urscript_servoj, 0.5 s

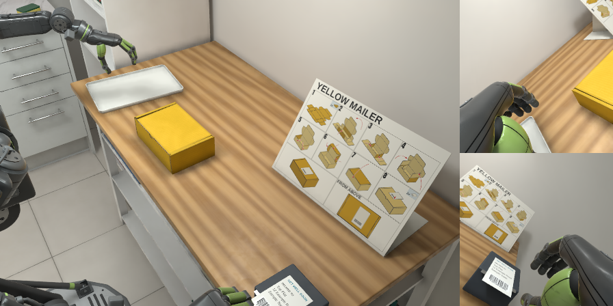R joints 45 122 -93 100 55 39 39, 308 -611 1038, 61 1 -80, 80 2 61, 36, tips 15 21 125, 21 72 125, 4 72 125, -12 73 121, -28 75 109. L joints 55 83 -53 111 87 -40 10, 493 331 1052, 20 -22 -96, -92 31 -26, 73, tips 14 -3 124, 21 -91 125, 4 -90 125, -12 -91 122, -28 -93 108. Torso joints 460. Base. Camera 84 -947 1761, 42 64 -65, 83 -55 0
servoj([0.7918, 2.1331, -1.6191, 1.7368, 0.9669, 0.6804, 0.6748]) # right
rq_move(160) # right
set_thumb([0.015, 0.021, 0.125]) # right
set_index([0.021, 0.072, 0.125]) # right
set_middle([0.004, 0.072, 0.125]) # right
set_ring([-0.012, 0.073, 0.121]) # right
set_little([-0.028, 0.075, 0.109]) # right
servoj([0.9583, 1.4432, -0.9316, 1.9326, 1.5145, -0.7054, 0.1700]) # left
rq_move(62) # left
set_thumb([0.014, -0.003, 0.124]) # left
set_index([0.021, -0.091, 0.125]) # left
set_middle([0.004, -0.090, 0.125]) # left
set_ring([-0.012, -0.091, 0.122]) # left
set_little([-0.028, -0.093, 0.108]) # left
set_torso([0.460])
set_base([0.000, 0.000, 0.0000])

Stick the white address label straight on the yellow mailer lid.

servoj([1.0439, 1.8785, -1.9801, 1.6384, 1.2506, 0.8538, 0.2871]) # right
rq_move(61) # left
set_thumb([0.014, -0.002, 0.124]) # left
set_little([-0.027, -0.092, 0.108]) # left
